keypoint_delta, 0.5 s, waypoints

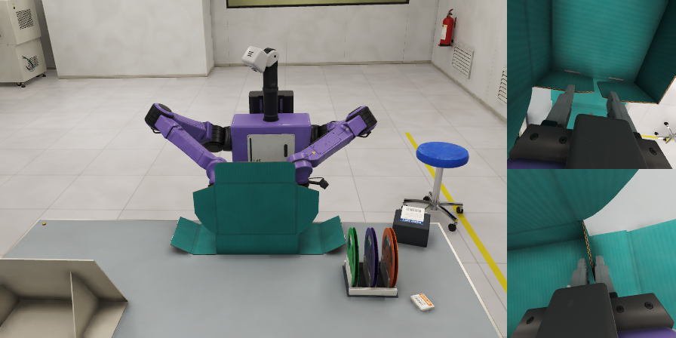R -155 878 1399, -1 83 -56, -100 0 2, 16. L 132 855 1405, 0 100 4, 4 -4 100, 56. Base. Camera 1744, -1 42 91, 100 3 0

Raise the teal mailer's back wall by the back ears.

R480450520500500500500500500 L501503498500501505500501496 B500500500
